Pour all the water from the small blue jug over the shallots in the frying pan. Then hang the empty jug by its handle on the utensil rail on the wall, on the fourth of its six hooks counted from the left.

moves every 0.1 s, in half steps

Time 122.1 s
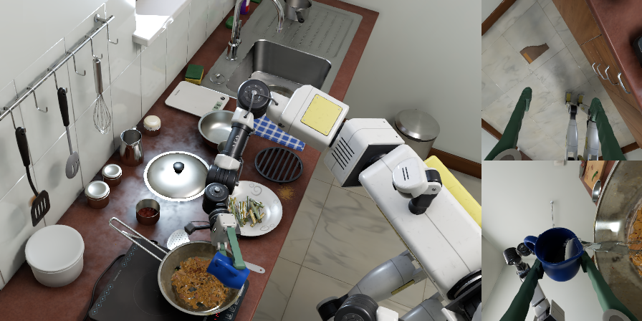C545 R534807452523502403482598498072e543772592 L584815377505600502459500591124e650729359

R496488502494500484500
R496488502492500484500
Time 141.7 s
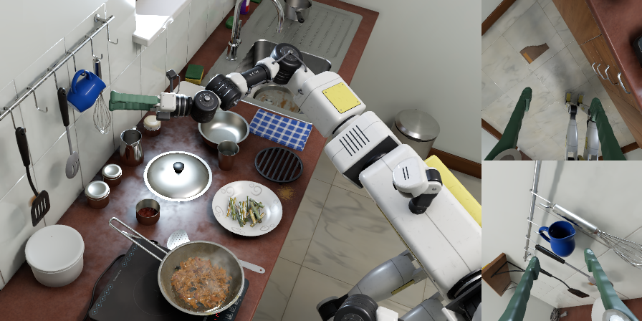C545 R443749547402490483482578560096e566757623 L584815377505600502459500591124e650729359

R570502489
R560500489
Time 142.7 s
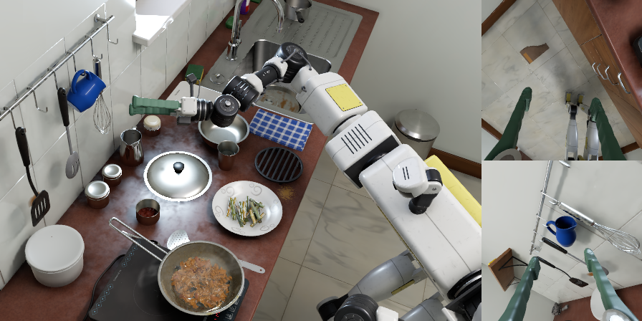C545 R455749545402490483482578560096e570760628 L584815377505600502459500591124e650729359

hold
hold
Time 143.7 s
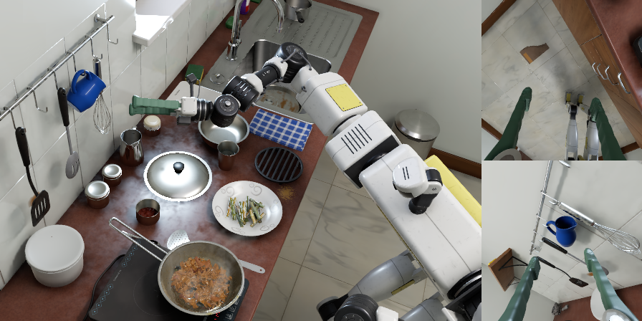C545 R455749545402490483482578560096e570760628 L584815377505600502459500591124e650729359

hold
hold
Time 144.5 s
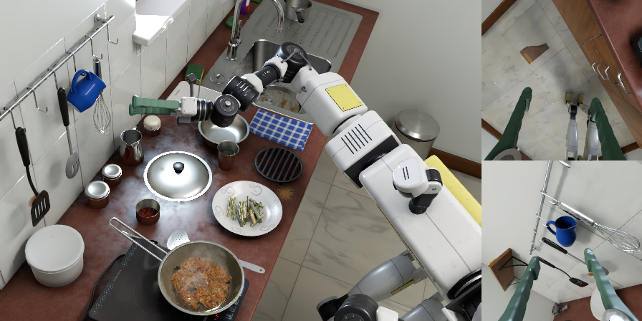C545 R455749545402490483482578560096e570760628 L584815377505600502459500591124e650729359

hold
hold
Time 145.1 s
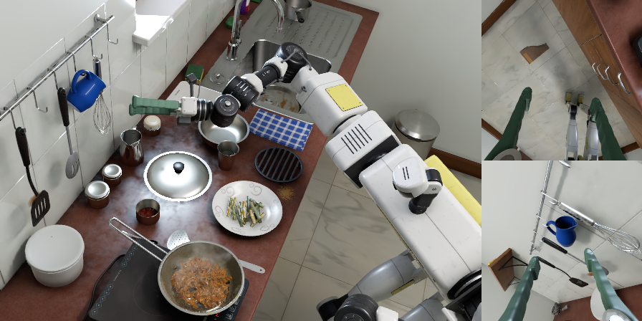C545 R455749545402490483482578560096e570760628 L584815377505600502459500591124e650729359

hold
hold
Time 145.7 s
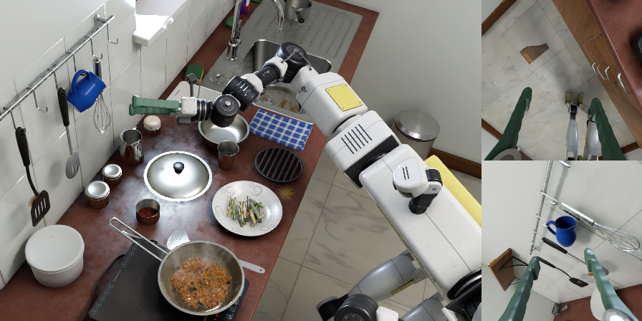C545 R455749545402490483482578560096e570760628 L584815377505600502459500591124e650729359

hold
hold
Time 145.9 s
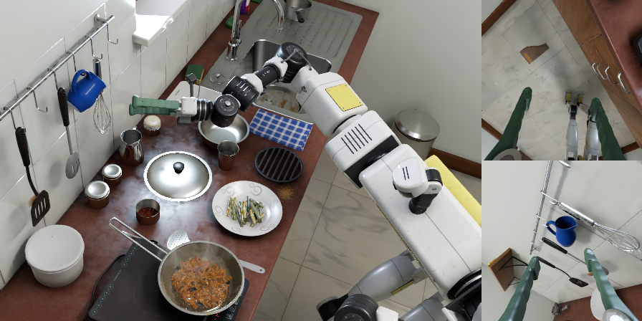C545 R455749545402490483482578560096e570760628 L584815377505600502459500591124e650729359

done
